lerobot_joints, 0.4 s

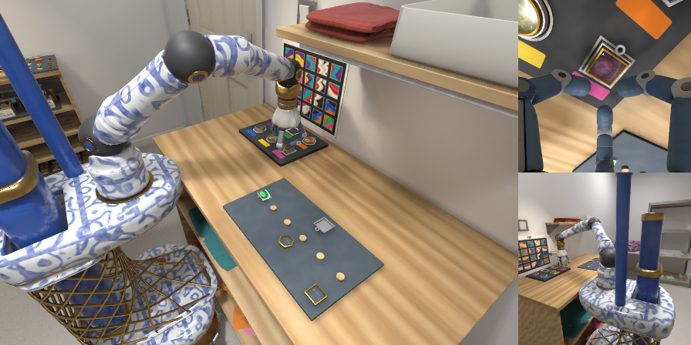R joints -130 -50 -122 90 -45 66 103, 557 -122 41, 0 0 -100, 8 -100 0, 30, tips 0 -24 133, 19 11 132, -19 11 132. Torso joints 437. Base. Camera 66 -732 556, 42 66 -63, 84 -55 -2
{"j1.pos": -129.6, "j2.pos": -50.0, "j3.pos": -122.0, "j4.pos": 89.6, "j5.pos": -45.3, "j6.pos": 66.1, "j7.pos": 102.6, "grip.pos": 21, "thumb_x.pos": 0.0, "thumb_y.pos": -23.9, "thumb_z.pos": 132.6, "index_x.pos": 19.1, "index_y.pos": 11.2, "index_z.pos": 132.3, "middle_x.pos": -19.5, "middle_y.pos": 11.4, "middle_z.pos": 132.1, "t1.pos": 437.0, "forward.pos": 0.0, "left.pos": 0.0, "turn_left.pos": 0.0}

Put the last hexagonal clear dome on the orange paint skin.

{"j1.pos": -108.6, "j2.pos": -47.4, "j3.pos": -113.0, "j4.pos": 102.8, "j5.pos": -48.5, "j6.pos": 64.6, "j7.pos": 70.5, "grip.pos": 28, "thumb_x.pos": 0.0, "thumb_y.pos": -27.7, "thumb_z.pos": 132.6, "index_x.pos": 24.1, "index_y.pos": 13.7, "index_z.pos": 132.5, "middle_x.pos": -24.0, "middle_y.pos": 14.4, "middle_z.pos": 132.5, "t1.pos": 437.7, "forward.pos": 0.0, "left.pos": 0.1, "turn_left.pos": 0.0}
